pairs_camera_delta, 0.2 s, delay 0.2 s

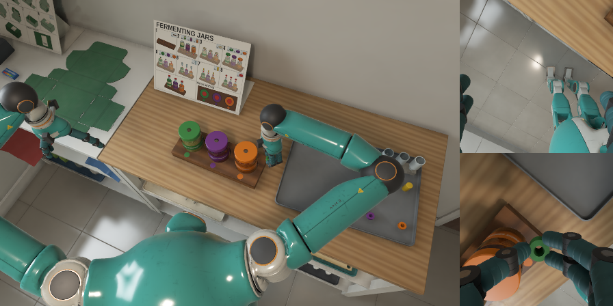R 134 12 1022, 7 46 88, 36 81 -46, 11, tips 0 -14 144, 12 14 145, -12 15 145. L -453 -15 883, 6 46 89, 99 -13 0, 126, tips 0 75 145, 12 -74 147, -12 -74 147. Base. Camera 1088, -7 -45 -89

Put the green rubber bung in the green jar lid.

R: position x=-93 y=-47 z=+4 rotation rx=-1.2 ry=-7.9 rz=-15.2 grip=-11 thumb thumb_x=+0 thumb_y=+7 thumb_z=-3 index index_x=+0 index_y=-4 index_z=-1 middle middle_x=+0 middle_y=-7 middle_z=-2 | L: position x=+0 y=+0 z=-1 rotation rx=+0.1 ry=+0.1 rz=+0.0 | base forward=+0 left=+0 turn_left=+0.0
